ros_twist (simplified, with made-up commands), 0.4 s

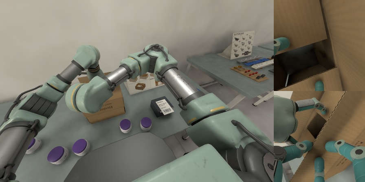R 486 40 251, 77 -1 -64, -64 1 -77, 27, tips 0 -23 147, 18 10 146, -18 11 146. L 612 45 193, 25 6 -97, 94 23 26, 111, tips 0 65 147, 56 -31 146, -54 -31 147. Base. Head -20 44. Camera 102 -28 592, 67 -25 -70, -35 -94 0

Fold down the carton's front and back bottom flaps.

right_twist: {linear: {x: 0.032, y: -0.001, z: -0.082}, angular: {x: 0.00, y: 0.00, z: 0.00}}
right_gripper: {position: 0.028}
right_thumb: {thumb_x: 0.000, thumb_y: 0.006, thumb_z: -0.003}
right_index: {index_x: 0.003, index_y: 0.003, index_z: 0.001}
right_middle: {middle_x: 0.003, middle_y: -0.001, middle_z: -0.001}
left_twist: {linear: {x: 0.004, y: -0.001, z: 0.069}, angular: {x: 0.00, y: 0.00, z: 0.00}}
left_gripper: {position: 0.091}
left_thumb: {thumb_x: 0.000, thumb_y: -0.023, thumb_z: 0.000}
left_index: {index_x: -0.027, index_y: 0.016, index_z: 0.002}
left_middle: {middle_x: 0.021, middle_y: 0.018, middle_z: 0.000}
cmd_vel: {linear: {x: 0.000, y: 0.000}, angular: {z: 0.000}}
head: {pan: 0.00, tilt: 0.00}
